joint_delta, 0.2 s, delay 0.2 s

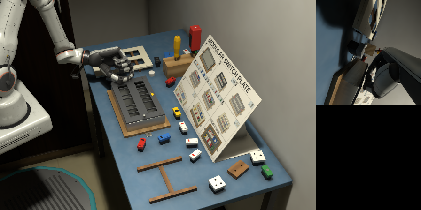R joints -21 31 136 -140 83 65, 563 -82 75, 20 -93 -30, 98 21 -1, 0, tips 24 58 154, 26 75 156, 9 63 91, -14 60 81, -31 58 74. Torso joints 496. Base. Camera -160 -1231 1155, 45 59 -67, 79 -61 -1

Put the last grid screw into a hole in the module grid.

R500504498499501502500t500503499i500497498m500500500r500500500l501500500
